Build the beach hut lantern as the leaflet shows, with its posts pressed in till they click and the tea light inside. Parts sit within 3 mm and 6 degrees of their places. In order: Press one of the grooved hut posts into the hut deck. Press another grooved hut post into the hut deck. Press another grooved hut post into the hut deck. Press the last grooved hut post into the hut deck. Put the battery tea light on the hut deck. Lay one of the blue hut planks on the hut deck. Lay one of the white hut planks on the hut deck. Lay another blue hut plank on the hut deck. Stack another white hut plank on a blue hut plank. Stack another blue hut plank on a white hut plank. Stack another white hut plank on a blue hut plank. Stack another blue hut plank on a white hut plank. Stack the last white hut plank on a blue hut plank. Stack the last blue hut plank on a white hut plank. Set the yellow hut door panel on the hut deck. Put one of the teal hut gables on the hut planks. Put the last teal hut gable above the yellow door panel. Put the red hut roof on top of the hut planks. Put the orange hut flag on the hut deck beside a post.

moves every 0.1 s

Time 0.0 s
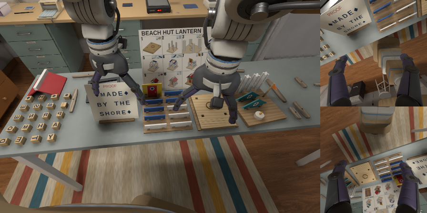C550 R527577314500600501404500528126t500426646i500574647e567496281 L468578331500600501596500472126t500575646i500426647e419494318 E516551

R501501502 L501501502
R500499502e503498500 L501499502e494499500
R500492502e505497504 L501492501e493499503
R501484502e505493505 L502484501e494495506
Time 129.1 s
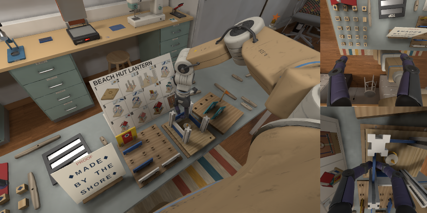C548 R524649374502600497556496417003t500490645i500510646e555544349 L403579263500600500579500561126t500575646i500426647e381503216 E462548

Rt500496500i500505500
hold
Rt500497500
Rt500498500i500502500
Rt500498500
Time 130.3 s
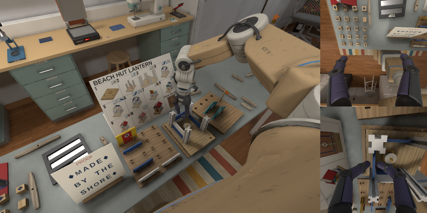C548 R524644374502600497556496417015t500484646i500515646e556542349 L403579263500600500579500561126t500575646i500426647e381503216 E462548

R498459490
R496456482
R493460472500500500500
R491468462e510480498
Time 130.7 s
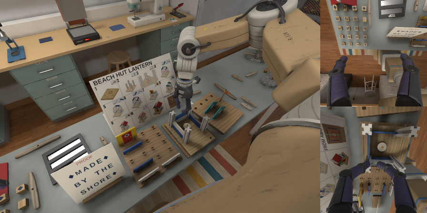C548 R521626365501600498556498417015t500484646i500515646e564532349 L403579263500600500579500561126t500575646i500426647e381503216 E462548

R489483454500500500500e502487499
R488498451500500500500
R488510451
R488519452500500501500
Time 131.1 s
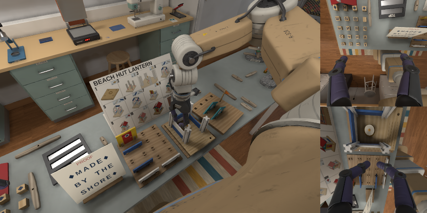C548 R516626344501600499556499417015t500484646i500515646e562530349 L403580264500600500579500561126t500575646i500426647e381503216 E462548

R489526454
R489531456
R490532460
R491534462500500501500
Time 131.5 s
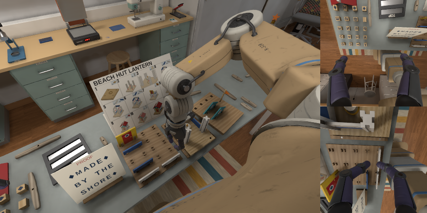C548 R511640326501600499556499417015t500484646i500515646e551540350 L403580264500600500579500561126t500575646i500426647e381503216 E462548

R494533471e475525495
R497528483e483519495
R499517492
R500506497
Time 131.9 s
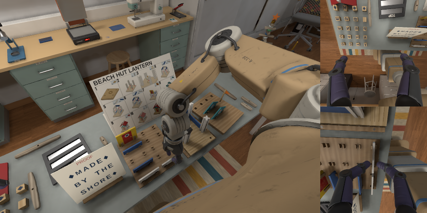C548 R510649320500600499556499417015t500484646i500515646e543549348 L403579264500600500579500561126t500575646i500426647e381503216 E462548

hold
hold
R500501499501500500500
hold
hold
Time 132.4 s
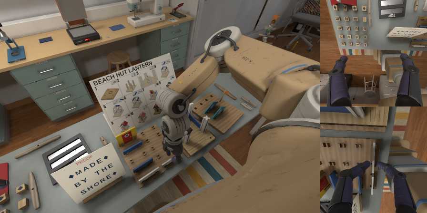C548 R510649320500600500556500417015t500484646i500515646e543549348 L403579264500600500579500561126t500575646i500426647e381503216 E462548

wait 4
R501500500
hold
R501501500
hold
R501501499
